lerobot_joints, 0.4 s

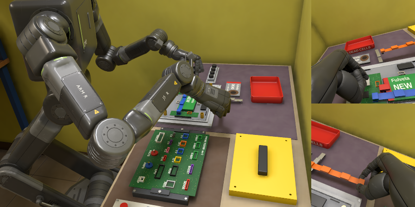R joints 44 41 -58 114 22 -70 86, 497 -123 50, 13 36 -93, 96 -27 3, 1, tips 14 34 124, 16 57 125, 6 43 68, -9 40 60, -20 38 54. L joints 6 23 -20 125 17 -61 37, 440 103 54, 22 -41 -88, -97 2 -25, 0, tips 21 -44 80, 17 -48 124, 6 -44 74, -10 -40 66, -22 -39 59. Torso joints 271. Base. Camera 362 -992 636, -7 85 -53, 99 2 -10
{"right_j1.pos": 43.6, "right_j2.pos": 41.4, "right_j3.pos": -58.3, "right_j4.pos": 114.1, "right_j5.pos": 21.5, "right_j6.pos": -70.4, "right_j7.pos": 86.0, "right_grip.pos": 1, "right_thumb_x.pos": 13.8, "right_thumb_y.pos": 33.9, "right_thumb_z.pos": 124.2, "right_index_x.pos": 16.3, "right_index_y.pos": 56.8, "right_index_z.pos": 125.4, "right_middle_x.pos": 6.2, "right_middle_y.pos": 43.5, "right_middle_z.pos": 68.4, "right_ring_x.pos": -9.3, "right_ring_y.pos": 39.7, "right_ring_z.pos": 60.4, "right_little_x.pos": -20.3, "right_little_y.pos": 38.1, "right_little_z.pos": 54.2, "left_j1.pos": 6.0, "left_j2.pos": 22.7, "left_j3.pos": -20.4, "left_j4.pos": 125.0, "left_j5.pos": 16.8, "left_j6.pos": -61.4, "left_j7.pos": 37.4, "left_grip.pos": 0, "left_thumb_x.pos": 21.0, "left_thumb_y.pos": -43.9, "left_thumb_z.pos": 80.4, "left_index_x.pos": 17.2, "left_index_y.pos": -47.6, "left_index_z.pos": 124.5, "left_middle_x.pos": 6.3, "left_middle_y.pos": -43.6, "left_middle_z.pos": 74.3, "left_ring_x.pos": -10.1, "left_ring_y.pos": -40.0, "left_ring_z.pos": 66.4, "left_little_x.pos": -22.1, "left_little_y.pos": -38.6, "left_little_z.pos": 59.5, "t1.pos": 270.8, "forward.pos": 0.0, "left.pos": 0.0, "turn_left.pos": 0.0}

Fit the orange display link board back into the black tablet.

{"right_j1.pos": 39.2, "right_j2.pos": 36.5, "right_j3.pos": -61.7, "right_j4.pos": 124.0, "right_j5.pos": 12.7, "right_j6.pos": -81.1, "right_j7.pos": 92.3, "right_grip.pos": 0, "right_thumb_x.pos": 18.6, "right_thumb_y.pos": 55.9, "right_thumb_z.pos": 116.1, "right_index_x.pos": 19.5, "right_index_y.pos": 36.2, "right_index_z.pos": 116.2, "right_middle_x.pos": 6.2, "right_middle_y.pos": 43.5, "right_middle_z.pos": 68.8, "right_ring_x.pos": -9.4, "right_ring_y.pos": 40.1, "right_ring_z.pos": 60.7, "right_little_x.pos": -19.8, "right_little_y.pos": 38.0, "right_little_z.pos": 54.1, "left_j1.pos": 6.1, "left_j2.pos": 22.7, "left_j3.pos": -20.4, "left_j4.pos": 125.1, "left_j5.pos": 16.8, "left_j6.pos": -61.5, "left_j7.pos": 37.4, "left_grip.pos": 0, "left_thumb_x.pos": 20.9, "left_thumb_y.pos": -44.6, "left_thumb_z.pos": 79.8, "left_index_x.pos": 16.9, "left_index_y.pos": -47.8, "left_index_z.pos": 124.8, "left_middle_x.pos": 6.3, "left_middle_y.pos": -43.6, "left_middle_z.pos": 74.2, "left_ring_x.pos": -10.3, "left_ring_y.pos": -40.1, "left_ring_z.pos": 66.6, "left_little_x.pos": -22.1, "left_little_y.pos": -38.6, "left_little_z.pos": 59.4, "t1.pos": 270.2, "forward.pos": 0.0, "left.pos": 0.0, "turn_left.pos": 0.0}
